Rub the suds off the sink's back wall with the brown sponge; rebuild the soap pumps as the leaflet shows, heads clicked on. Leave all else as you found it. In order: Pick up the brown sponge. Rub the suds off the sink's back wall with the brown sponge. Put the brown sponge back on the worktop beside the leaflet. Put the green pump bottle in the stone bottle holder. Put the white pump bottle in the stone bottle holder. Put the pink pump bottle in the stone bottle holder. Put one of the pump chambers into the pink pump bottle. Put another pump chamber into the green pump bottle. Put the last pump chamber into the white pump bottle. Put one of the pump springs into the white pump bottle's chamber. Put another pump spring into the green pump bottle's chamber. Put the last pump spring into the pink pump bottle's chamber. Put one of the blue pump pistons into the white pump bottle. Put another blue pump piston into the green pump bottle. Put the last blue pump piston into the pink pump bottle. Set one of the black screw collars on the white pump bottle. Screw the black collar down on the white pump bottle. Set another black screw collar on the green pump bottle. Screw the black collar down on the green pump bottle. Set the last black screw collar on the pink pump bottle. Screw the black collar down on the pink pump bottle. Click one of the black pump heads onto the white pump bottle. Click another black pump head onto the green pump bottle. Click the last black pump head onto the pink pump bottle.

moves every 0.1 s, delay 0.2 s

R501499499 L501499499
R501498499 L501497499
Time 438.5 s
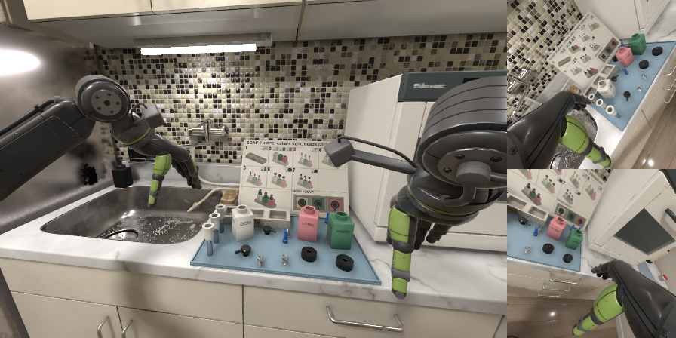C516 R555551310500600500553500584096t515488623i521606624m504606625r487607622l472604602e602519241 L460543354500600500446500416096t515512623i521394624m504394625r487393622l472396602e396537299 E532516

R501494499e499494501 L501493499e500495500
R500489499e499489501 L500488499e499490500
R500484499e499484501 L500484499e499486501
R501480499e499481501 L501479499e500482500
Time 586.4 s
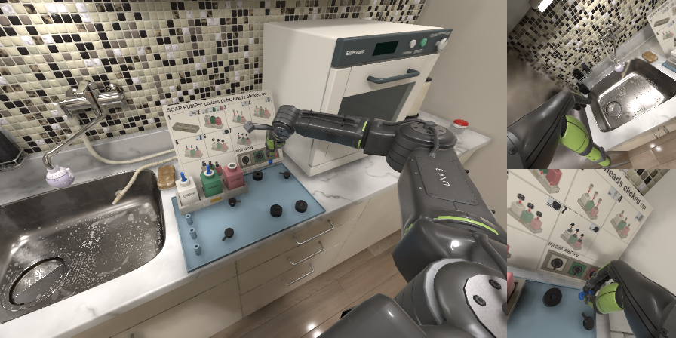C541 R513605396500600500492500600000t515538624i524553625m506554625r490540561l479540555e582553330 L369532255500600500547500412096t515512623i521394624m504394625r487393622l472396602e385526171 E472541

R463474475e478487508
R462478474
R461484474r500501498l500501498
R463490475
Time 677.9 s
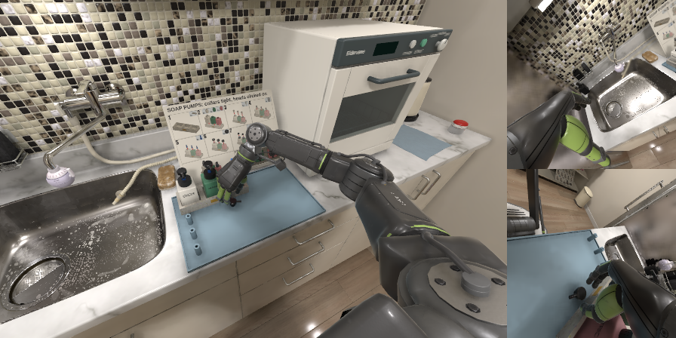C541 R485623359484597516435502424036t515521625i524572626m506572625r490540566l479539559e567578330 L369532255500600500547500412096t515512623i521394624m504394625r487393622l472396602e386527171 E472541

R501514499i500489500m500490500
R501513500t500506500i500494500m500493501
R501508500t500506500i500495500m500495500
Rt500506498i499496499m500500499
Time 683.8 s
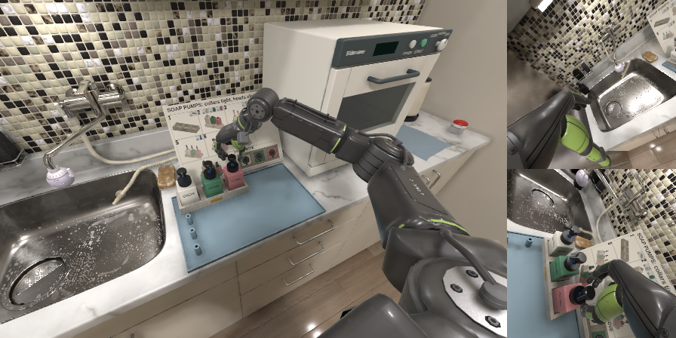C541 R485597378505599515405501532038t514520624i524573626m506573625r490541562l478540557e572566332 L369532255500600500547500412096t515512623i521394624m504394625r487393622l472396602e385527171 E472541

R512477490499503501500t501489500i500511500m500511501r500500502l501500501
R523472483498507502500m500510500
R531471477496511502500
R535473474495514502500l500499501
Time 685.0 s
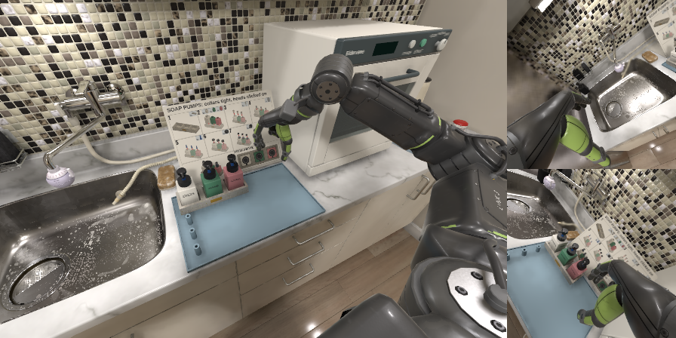C541 R517574354500600501426499567060t515509624i524584626m507584625r490541566l478539560e603555316 L369532255500600500547500412096t515512623i521394624m504394625r487393622l472396602e385527172 E472541

R500499500
hold
hold
hold
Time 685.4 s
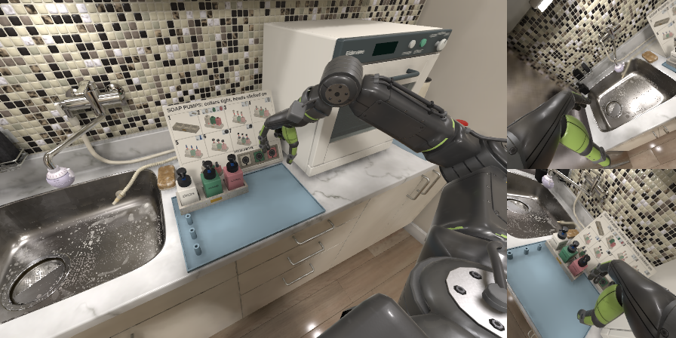C541 R518574353500600500426500568060t515509624i524584626m507584625r490541566l478539560e603555315 L369532255500600500547500412096t515512623i521394624m504394625r487393622l472396602e385527171 E472541

hold
hold
hold
hold
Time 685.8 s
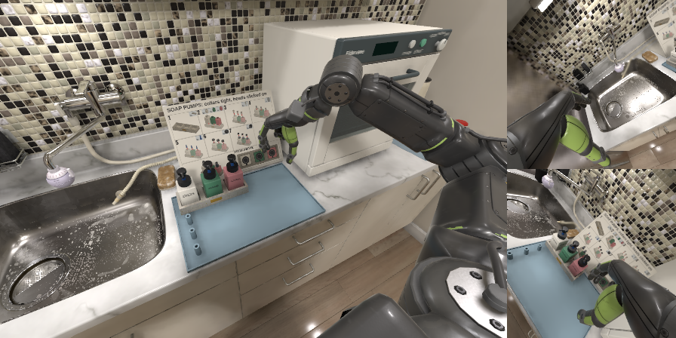C541 R518574353500600500426500568060t515509624i524584626m507584625r490541566l478539560e603555315 L369532255500600500547500412096t515512623i521394624m504394625r487393622l472396602e385527171 E472541

hold
hold
hold
hold
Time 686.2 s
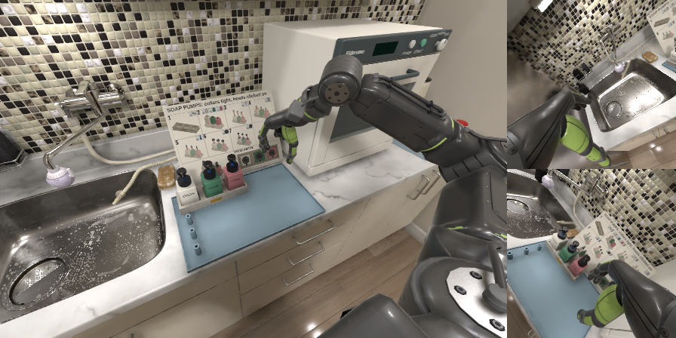C541 R518574353500600500426500568060t515509624i524584626m507584625r490541566l478539560e603555315 L369532255500600500547500412096t515512623i521394624m504394625r487393622l472396602e385527171 E472541

done
